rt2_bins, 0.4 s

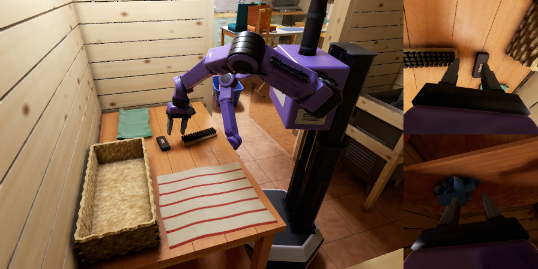R 405 -52 537, 54 19 -82, -33 94 0, 53. L 563 93 883, 19 9 -98, 89 41 21, 50. Base. Camera 408 941 1418, 4 -84 -54, -100 -5 0

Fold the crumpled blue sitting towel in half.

0 162 152 86 128 128 128 111 128 128 128 128 128 128 119 128 128 128
